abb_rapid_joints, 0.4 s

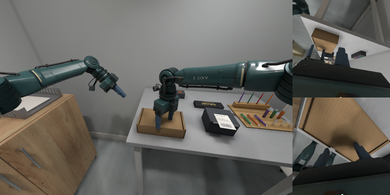R joints 110 10 -114 78 -62 78 9, 485 -17 70, -8 0 -100, 77 -63 -6, 78. L joints 101 43 -100 65 135 -73 -67, 590 206 131, 9 -64 -76, 99 14 0, 0. Torso joints 267. Base. Camera 117 13 418, 84 12 -52, 15 -99 0
T_ROB_R: MoveAbsJ [110.4,9.9,-113.6,78.0,-61.5,78.1,9.1], vmax, fine, tool0;
T_ROB_R: g_MoveTo 77.6;
T_ROB_L: MoveAbsJ [100.6,43.3,-100.2,64.7,134.8,-72.7,-66.9], vmax, fine, tool0;
T_ROB_L: g_MoveTo 0.0;
Set_torso [266.8];
Set_base [0.0,0.0,0.0];

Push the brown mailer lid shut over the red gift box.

T_ROB_R: MoveAbsJ [116.0,10.9,-113.8,84.8,-67.6,76.0,9.0], vmax, fine, tool0;
T_ROB_R: g_MoveTo 74.8;
T_ROB_L: MoveAbsJ [100.6,43.2,-100.2,64.5,134.8,-72.8,-66.9], vmax, fine, tool0;
Set_base [0.1,-0.3,0.0];
